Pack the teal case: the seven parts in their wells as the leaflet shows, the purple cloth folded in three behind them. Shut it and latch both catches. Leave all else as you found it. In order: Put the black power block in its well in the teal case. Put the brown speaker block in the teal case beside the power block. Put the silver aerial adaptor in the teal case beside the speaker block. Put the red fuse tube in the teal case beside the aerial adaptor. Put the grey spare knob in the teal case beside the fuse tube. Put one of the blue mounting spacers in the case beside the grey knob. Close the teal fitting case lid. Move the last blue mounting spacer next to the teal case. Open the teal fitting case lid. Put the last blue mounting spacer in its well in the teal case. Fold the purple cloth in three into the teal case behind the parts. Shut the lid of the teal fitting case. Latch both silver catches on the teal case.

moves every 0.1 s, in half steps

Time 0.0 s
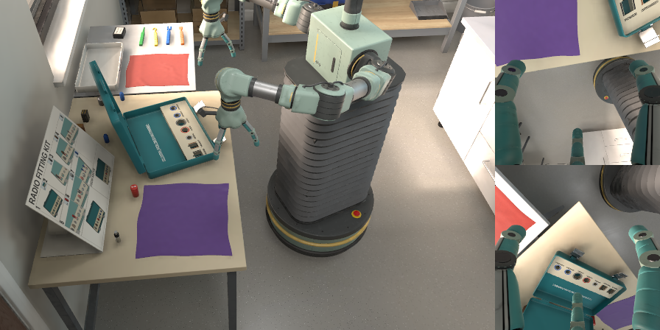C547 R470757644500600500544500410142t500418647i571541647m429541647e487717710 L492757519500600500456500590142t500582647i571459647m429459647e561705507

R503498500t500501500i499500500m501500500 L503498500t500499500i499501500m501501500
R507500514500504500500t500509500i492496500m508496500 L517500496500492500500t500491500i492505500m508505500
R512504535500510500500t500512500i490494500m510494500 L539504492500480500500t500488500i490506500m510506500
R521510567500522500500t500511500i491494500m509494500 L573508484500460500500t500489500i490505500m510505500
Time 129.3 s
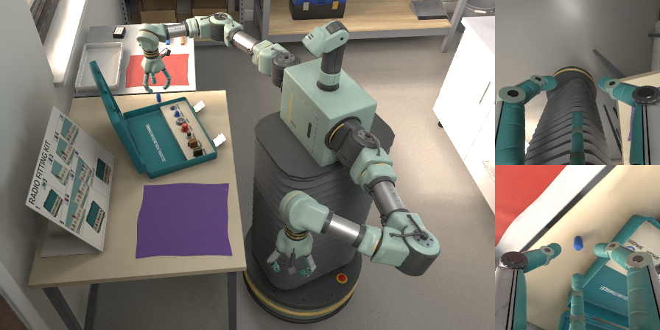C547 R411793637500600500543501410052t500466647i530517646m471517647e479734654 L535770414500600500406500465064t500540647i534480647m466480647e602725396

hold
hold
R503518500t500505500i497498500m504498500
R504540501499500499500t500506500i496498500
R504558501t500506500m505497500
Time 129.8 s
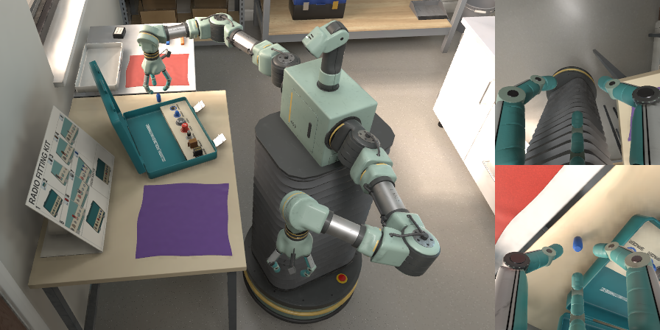C547 R411794636499600500543501410048t500469647i528516646m472516647e479734654 L535770414500600500406500465064t500540647i534480647m466480647e602725396

R504558501t500506500i496498500m505497500
R503540500t500506500i496498500m505497500
Rt500506500i496498500m505497500
Rt500506500i496498500m505497500
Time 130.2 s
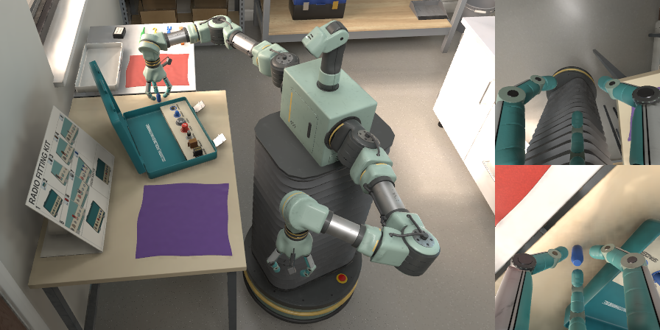C547 R411803637500600500543500410034t500478647i523513646m479512647e479736653 L535770414500600500406500465064t500540647i534480647m466480647e602725396

Rt500506500i496498500m505497500
Rt500506500i496498500m505497500
Rt500506500i496498500m505497500
Rt500506500i496498500m505497500
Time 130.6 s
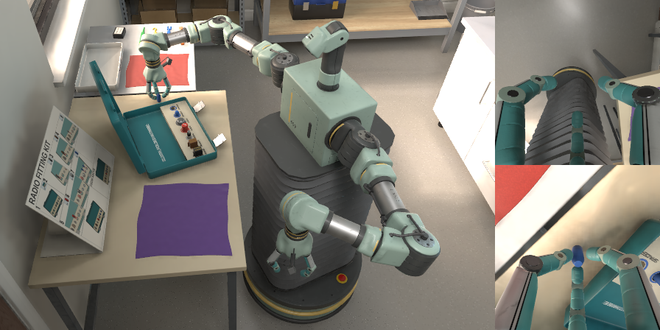C547 R411803636500600500543500410022t500484647i519511646m484509647e479736653 L535770414500600500406500465064t500540647i534480647m466480647e602725396

Rt500506500i496497501m505497500
Rt500506499i496497500m505497499
Rt500502499i499499499m502499499
Rt500506496i493496495m508495495
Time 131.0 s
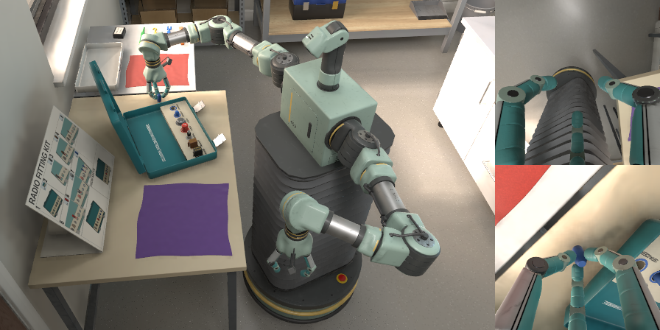C547 R411803636500600500543500410014t500489647i517510647m487508647e479736653 L535770414500600500406500465064t500540647i534480647m466480647e602725396

R503498500t500511494i486492492m514492491
Rt500513493i483490491m517490490
hold
hold
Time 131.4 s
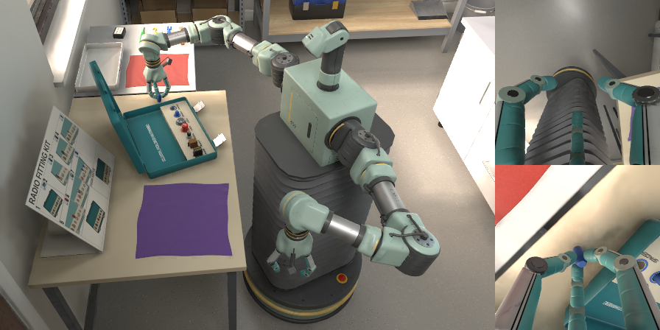C547 R411803636500600500543500410012t500490646i516509646m488506646e479736653 L535770414500600500406500465064t500540647i534480647m466480647e602725396

R503474500m516492491
R503448500
R504414496501490501500
R509400492500476503500
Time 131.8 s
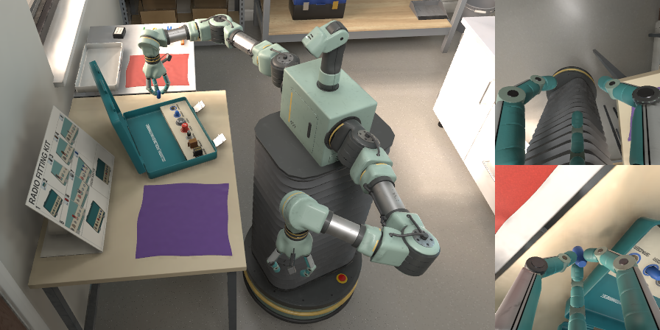C547 R411797636500600500544500410012t500490646i516509646m488506646e480735654 L535770414500600500406500465064t500540647i534480647m466480647e602725396

R515418486502454504500
R522452482503434505500
R526482477505420507500
R527492476505414507500
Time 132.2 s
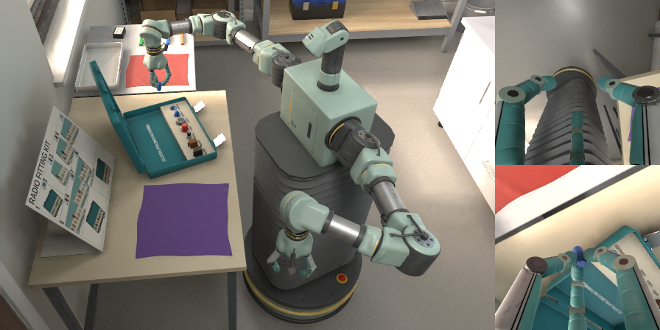C547 R413787634497600501566502425012t500490646i516509646m488506646e482733656 L535770414500600500406500465064t500540647i534480647m466480647e602725396

R527494476506414505500
R527494476506414505500
R525494474507414507500
R527494476507416507500
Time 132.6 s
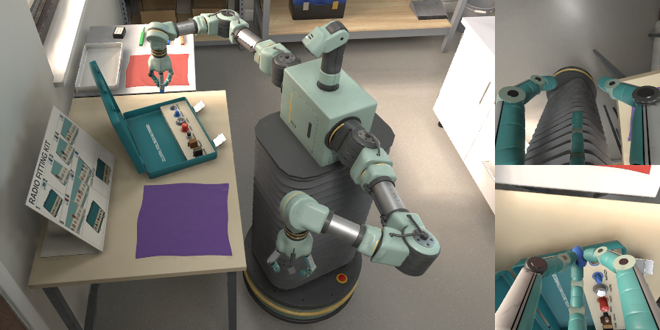C547 R418786629492600502596508473012t500490646i516509646m488506646e486733659 L535770414500600500406500465064t500540647i534480647m466480647e602725396

R527494476510416506500
R527494476512416505500
R527494476512414505500
R527494476512414505500
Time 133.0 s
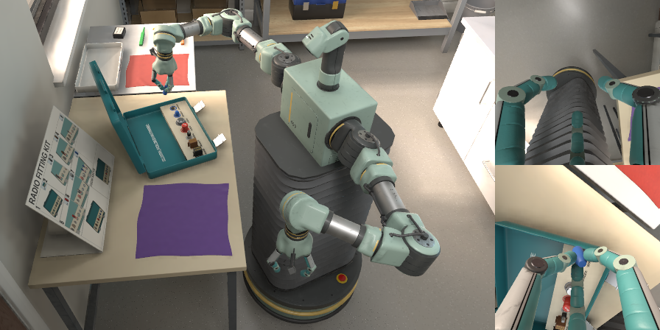C547 R422786625488599503597511523012t500490646i516509646m488506646e489733661 L535770414500600500406500465064t500540647i534480647m466480647e602725396

R527494476514416505500
R527494476514416505500
R527496476516416503500
R527498476516416503500
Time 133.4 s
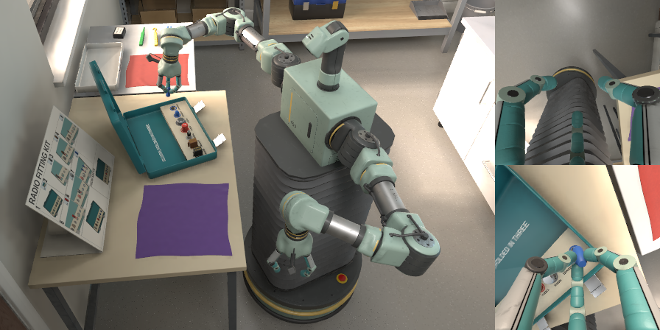C547 R426785621483598504573510568012t500490646i516509646m488506646e491732662 L535770414500600500406500465064t500540647i534480647m466480647e602725396

R526512477516422503500
R522526482516432503500
R516544488511454502500i483491491m516493491
R509550492504474501500
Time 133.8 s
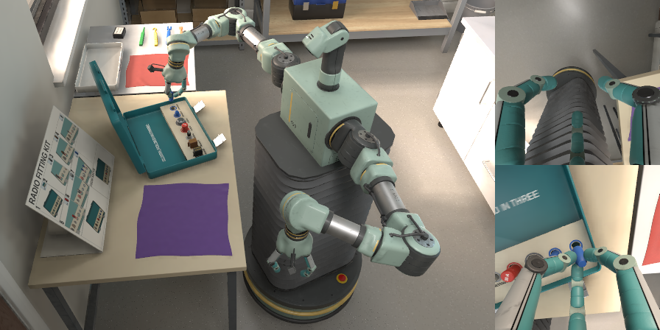C547 R429789618479598506539503592012t500490646i516509646m488506646e493733663 L535770414500600500406500465064t500540647i534480647m466480647e602725396

R504538498
hold
R501504501
hold
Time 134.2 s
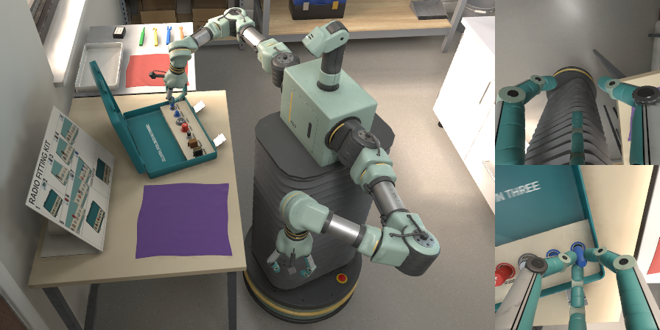C547 R430794617479598505535503594012t500490646i516509646m489507646e493733663 L535770414500600500406500465064t500540647i534480647m466480647e602725396

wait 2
R503502500501500501500
R501506501
R501510501
R501512501
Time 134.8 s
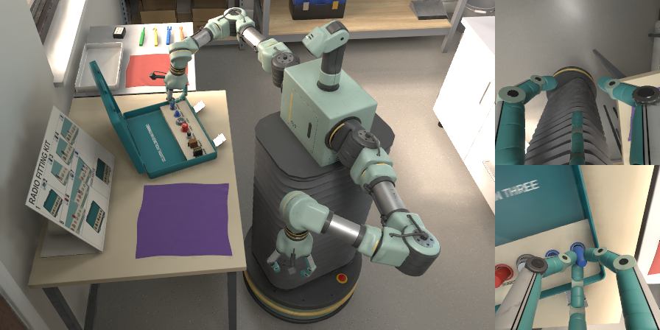C547 R430795618478597505535503594012t500490646i516509646m489507646e493733663 L535770414500600500406500465064t500540647i534480647m466480647e602725396

R501512501
R503510500
R501508499
R504506501
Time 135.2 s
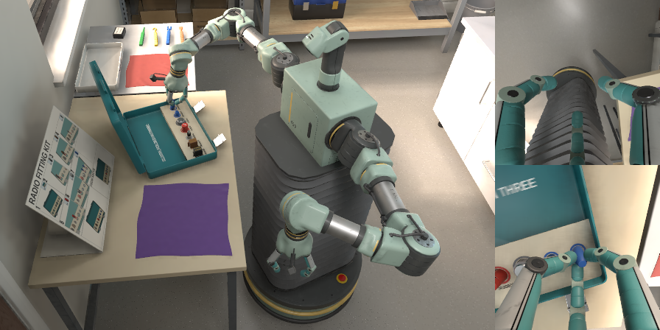C547 R430798618478597505535503594012t500490646i516509646m489507646e493734663 L535770414500600500406500465064t500540647i534480647m466480647e602725396

R507504504
R510502506
R512502505
R510502504
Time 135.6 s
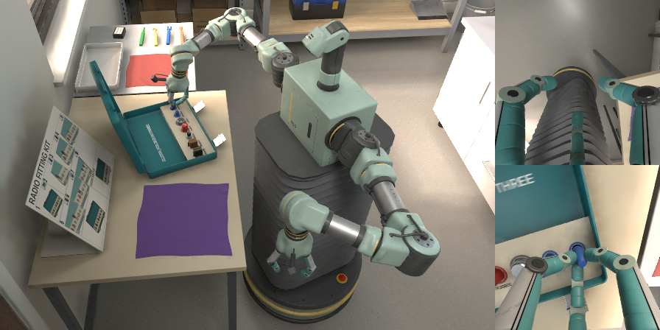C547 R431799618478597505535503594012t500490646i516509646m489507646e494733664 L535770414500600500406500465064t500540647i534480647m466480647e602725396

R506502502
R500504500504500493500
R494504498508500485500
R491506495510500480500
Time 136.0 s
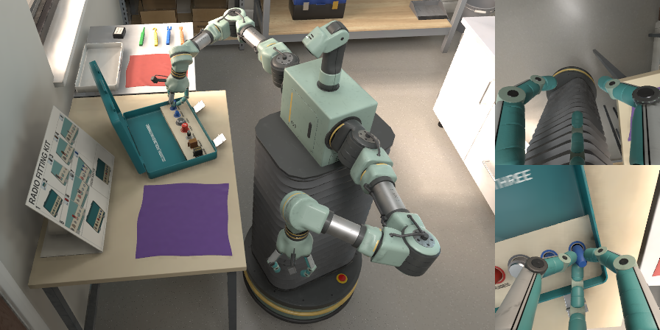C547 R431800618481598507535500594012t500490646i516509646m489507646e492734663 L535770414500600500406500465064t500540647i534480647m466480647e602725396

R490506494511500478500
R490506494510500480500t501511494i482491490m516494491
R490504494509500481500
R493504496506500487500
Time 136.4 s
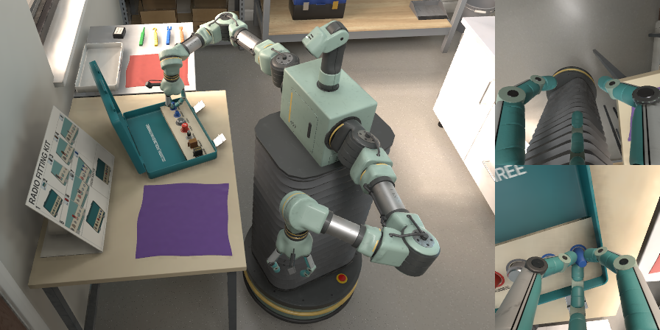C547 R429801617494599513535490593012t500491646i516510646m489507646e485735657 L535770414500600500406500465064t500540647i534480647m466480647e602725396

R497506497
R500508500503500497500
hold
hold
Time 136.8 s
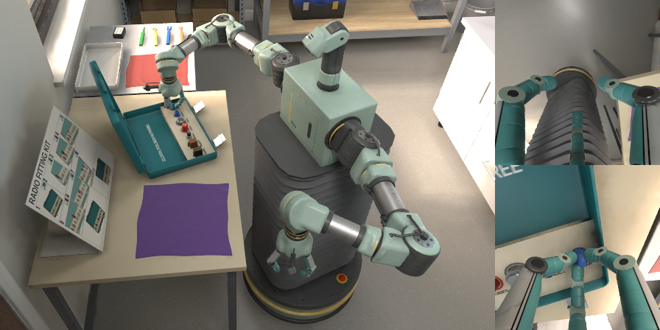C547 R429803617497599515534487593012t500491646i516510646m489507646e482736656 L535770414500600500406500465064t500540647i534480647m466480647e602725396

hold
Rt501509496i485491492m514495493
Rt500504498i493496497m506498497
Rt500499500i501500500m499500500
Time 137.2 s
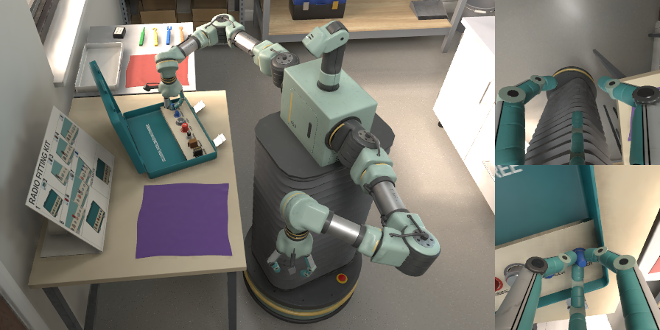C547 R428803617497599515534487593012t500490646i516509646m488507646e482736656 L535770414500600500406500465064t500540647i534480647m466480647e602725396

Rt500498500i501501500m499501500
Rt500497500i502502500m498501500
Rt500496500i503502500m497502500
Rt500487500i509505500m491505500
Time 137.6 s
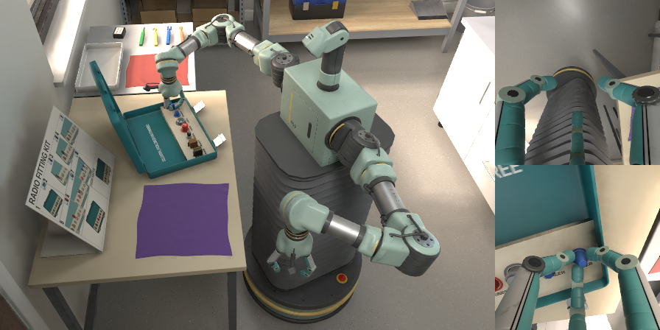C547 R428803617497599515534487593019t500487646i518511647m486508647e482736656 L535770414500600500406500465064t500540647i534480647m466480647e602725396

Rt500487500i508504500
Ri504502500
Ri500499500
R503496500
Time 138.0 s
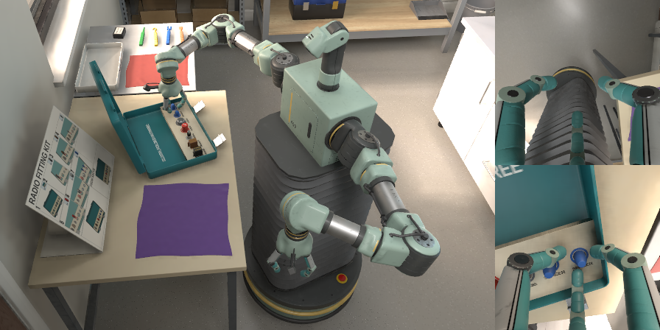C547 R428803617497599515534487593037t500474646i524514646m478513647e482736656 L535770414500600500406500465064t500540647i534480647m466480647e602725396

R503480500
R502458494i499500500
R505434470497506500500
R507424437496516502500
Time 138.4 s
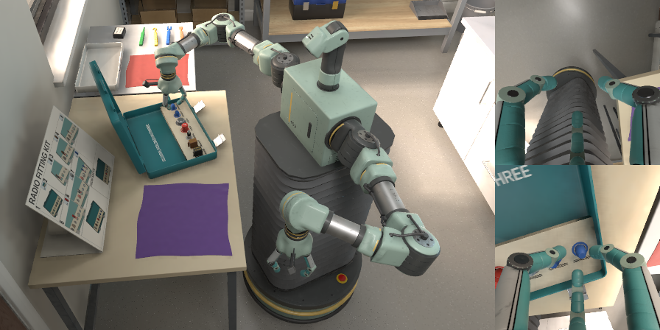C547 R429797616497599514535487593037t500474646i523513646m478513647e482735655 L535770414500600500406500465064t500540647i534480647m466480647e602725396

R511432397493526502500
R515450369490534502500
R518464350489538501500
R517470344487540499500
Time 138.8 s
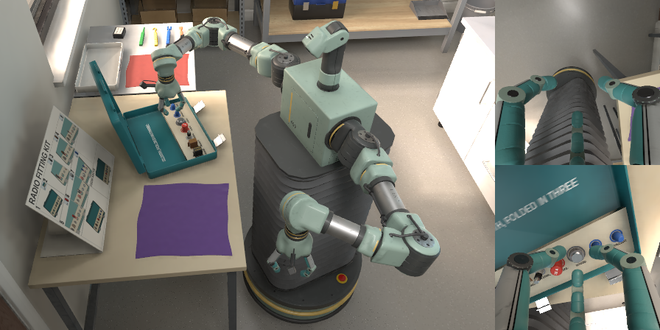C547 R431787593498600509553493584037t500474646i523514646m478513647e473734647 L535770414500600500406500465064t500540647i534480647m466480647e602725396

R517470344487542499500
R517470344487542499500
R520470344489542498500
R519472346489540498500
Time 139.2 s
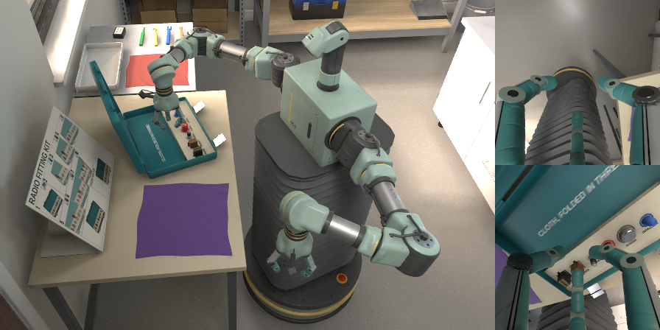C547 R434783566500600502572498569037t500474646i523514646m478513647e460736631 L535770414500600500406500465064t500540647i534480647m466480647e602725396

R518472350489540498500
R515474359489538498500
R513478383490532496500
R512482411493524496500
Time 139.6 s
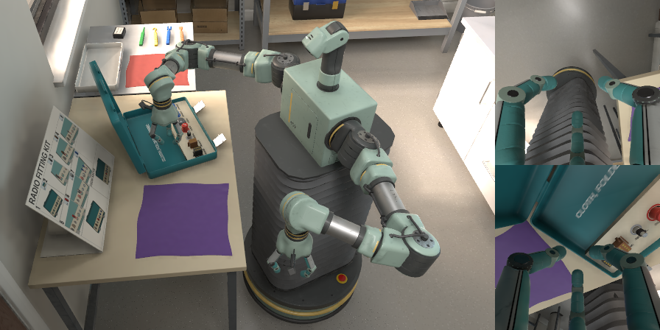C547 R436779542502600496585500552037t500474646i523514646m478513647e452737612 L535770413500600500406500465064t500540647i534480647m466480647e602725396

R508488448
R504492477497506500500
hold
hold
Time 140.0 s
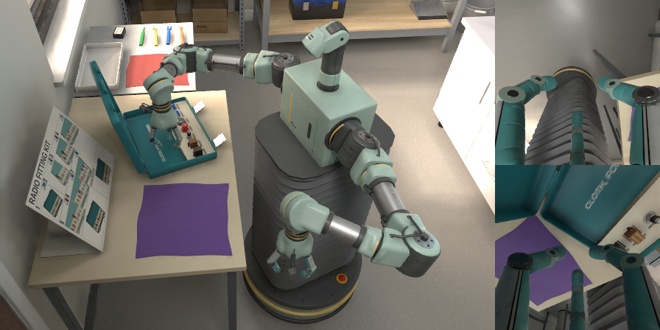C547 R436778537502600495587500549037t500474646i523514646m478513647e450738606 L535770414500600500406500465064t500540647i534480647m466480647e602725396

hold
hold
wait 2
R500500506
hold
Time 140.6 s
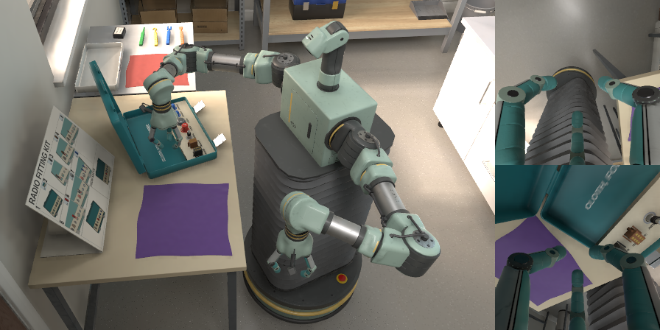C547 R436778537502600495587501549037t500474646i523514646m478513647e450738607 L535770414500600500406500465064t500540647i534480647m466480647e602725396

hold
hold
hold
B496497492
B489493476
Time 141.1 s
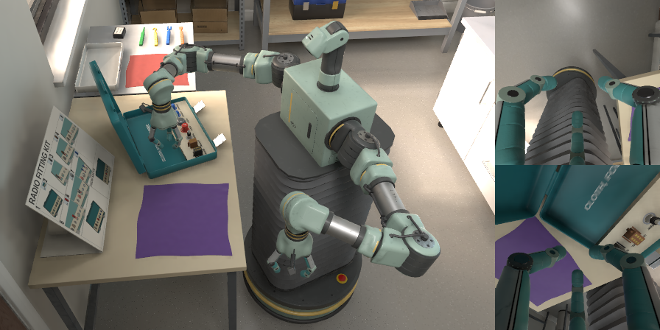C547 R436778538502600495588500548037t500474646i523514646m478513647e451738608 L534770414500600500406500465064t500540647i535480647m466480647e601725397

B481487457
B474483444
B471481437
B471481438
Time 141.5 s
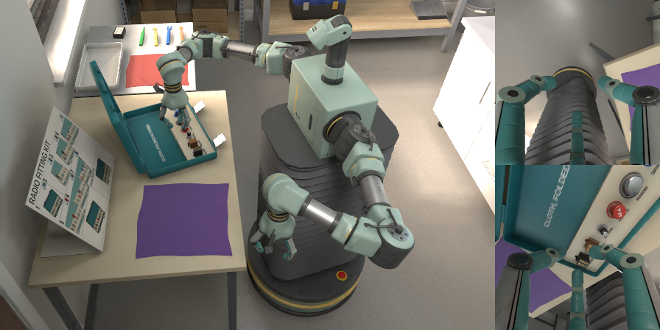C547 R444778568502600495594501535037t500474646i523514646m478513647e468738635 L523769431500600500402500479064t500540647i535480647m466480647e586725403

B476484447
B483489464
B492495483
hold
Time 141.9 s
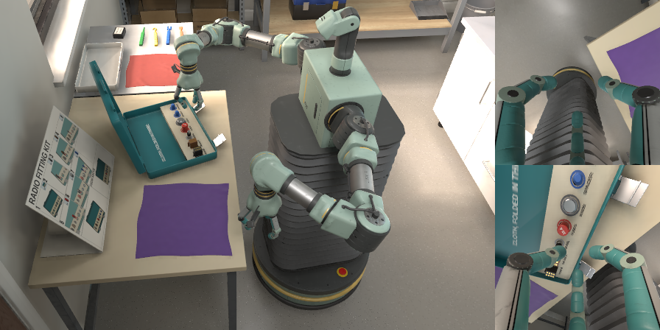C547 R453778590501600494597501525037t500474646i523514646m478513647e483738653 L516769445500600500400500490064t500540647i535480647m466480647e576725410

hold
hold
hold
hold
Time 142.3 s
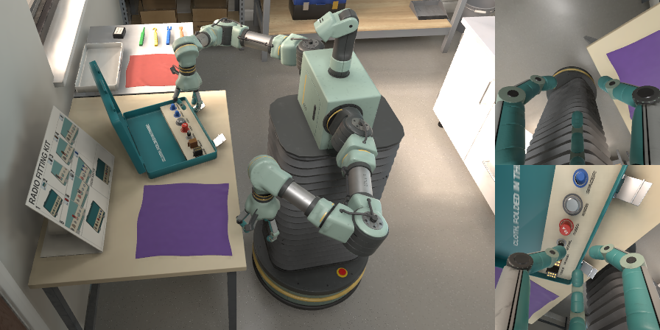C547 R452778589501600495597500525037t500474646i523514646m478513647e483738652 L515770444500600500401500490064t500540647i535480647m466480647e576725410

R500502484497504500500t500491500i507504500m492504500 L481504507501496501500
R493508459497510500500t500486500i512506500m488507500 L452514509506492500500
R487516424494520498500 L414528512508484499500
R484520400494526498500 L388536515511478499500
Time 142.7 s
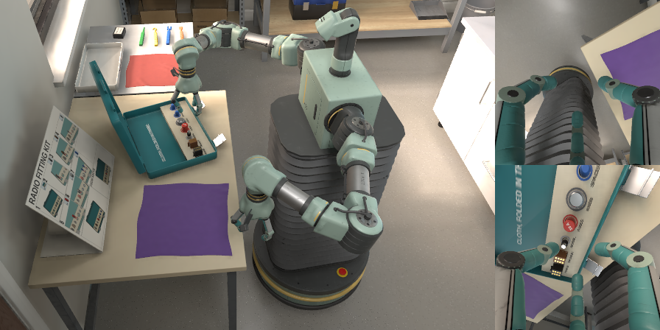C547 R451779584501600493598501520059t500462647i532518647m468518647e481739648 L509772445500600503401500486064t500540647i535480647m466480647e570725411

R483524378490532496500 L367544521513474501500
R482524367490534496500i501501500 L357546523514472499500
R480526362490538496500 L353548525516472500500
R481526361490538496500 L350548525516472500500
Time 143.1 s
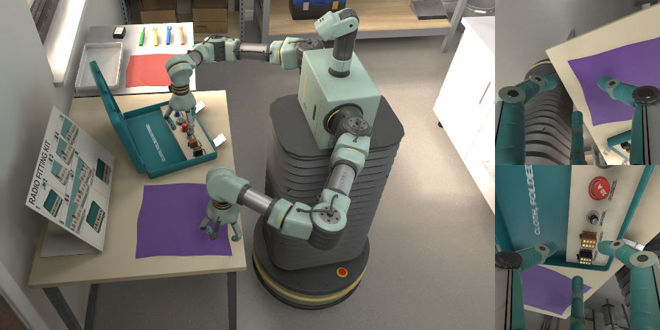C547 R448783564502599488600499503064t500460646i535520646m466520647e475745630 L488779448501600510404503473064t500540647i535480647m466480647e550727416

R481528361488538495500 L348550524516472500500
R481526361488536495500 L350548525514470499500
R480526360487536494500e497516377 L356546525514472496500
R480526362488536495500e502508377 L367544524513474498500
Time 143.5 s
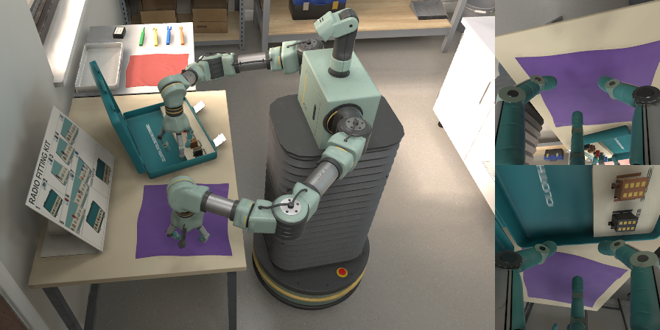C547 R444789537502598481598494479064t500460646i535520646m466520647e473750609 L459789453500598520411509456064t500540647i535480647m466480647e529733428

R482524369490536494500 L391534518510480498500
R484522382490532494500 L420524515507484501500
R487516406491526495500e514496406 L455510508504490501500
R493512432494518498500e513492431 L482502505
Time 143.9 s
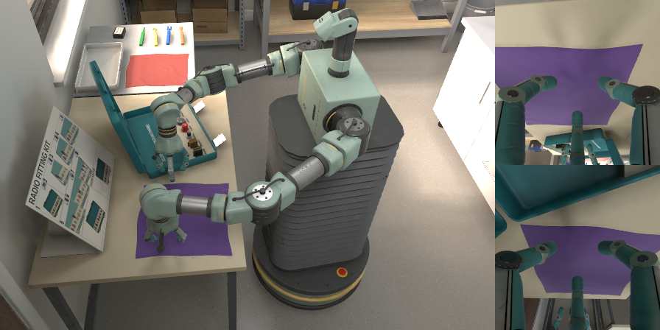C547 R440794516502597476591488461064t500460646i535520646m466520647e474750590 L443794455499597526416513447064t500540647i535480647m466480647e515736440

R496504462
R500500484497504500500
hold
hold
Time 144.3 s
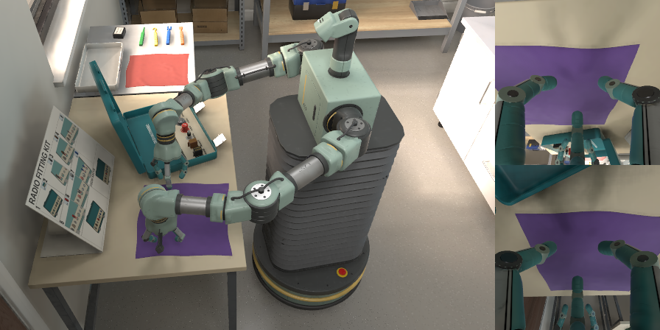C547 R440794510502597474589487457064t500460646i535520646m466520647e475749585 L442794455498597526416513447064t500540647i535480647m466480647e515736441

hold
hold
hold
L504496504
hold
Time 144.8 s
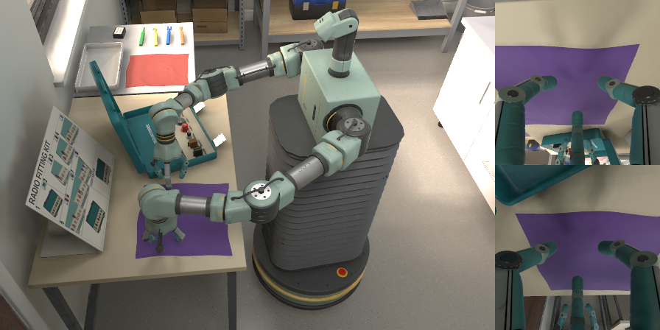C547 R439794510502597474589487457064t500460646i535520646m466520647e475749585 L442794455498597526416513447064t500540647i535480647m466480647e515736441

hold
hold
R500506503 L503506505
R500518503 L502516507
R500532503500502500500 L502530507
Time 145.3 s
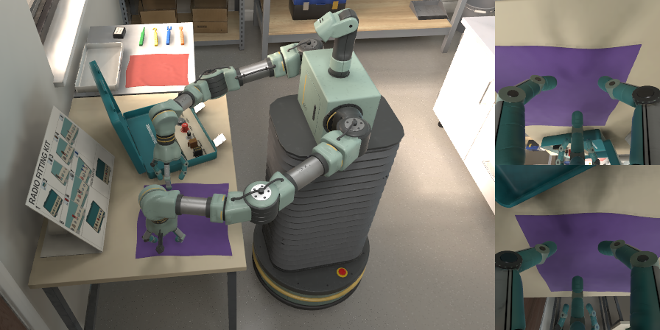C547 R439796510502597474589487457064t500460646i535520646m466520647e475750585 L442795456498597526416513447064t500540647i535480647m466480647e515737441

R500540503 L499540507
R499542504 L500544506
R499542504 L500544506500502500500
R500538503 L502538504
